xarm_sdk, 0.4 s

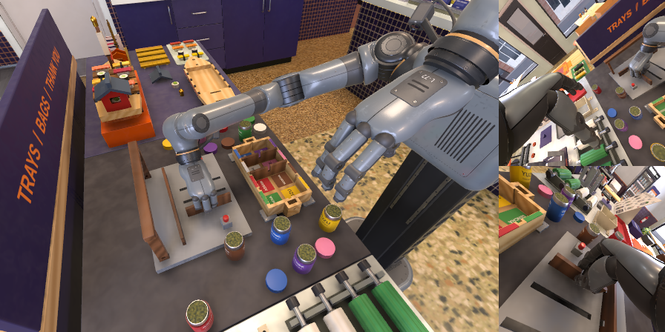R 658 -184 47, 0 0 -100, 2 100 0, 1, tips 17 38 123, 24 56 124, 6 56 124, -13 40 64. L 483 72 375, 0 0 -100, -100 0 0, 96, tips 17 13 122, 29 -106 123, 6 -107 125, -18 -107 121. Base. Camera 726 222 620, -30 -62 -73, -90 43 1
right.set_servo_cartesian([658.0, -183.9, 46.8, -179.9, 0.1, 178.8])
right.set_gripper_position(8)
right.move_thumb(17.2, 38.4, 122.9)
right.move_index(24.3, 55.7, 124.5)
right.move_middle(5.6, 55.9, 124.2)
right.move_ring(-13.2, 40.2, 63.8)
left.set_servo_cartesian([483.5, 71.6, 375.1, 179.9, 0.0, -90.0])
left.set_gripper_position(850)
left.move_thumb(16.9, 12.7, 122.0)
left.move_index(29.1, -106.0, 123.5)
left.move_middle(5.6, -106.9, 124.6)
left.move_ring(-18.0, -107.0, 121.0)
base.move(0.0, 0.0, 0.0)

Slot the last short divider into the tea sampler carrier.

right.set_servo_cartesian([625.4, -180.5, 93.3, -179.9, 0.2, 178.8])
right.set_gripper_position(0)
right.move_thumb(18.2, 54.4, 116.9)
right.move_index(23.3, 46.2, 121.0)
right.move_middle(5.6, 46.4, 120.2)
right.move_ring(-13.2, 40.3, 59.0)
left.set_servo_cartesian([483.1, 71.6, 375.3, 180.0, 0.0, -90.0])
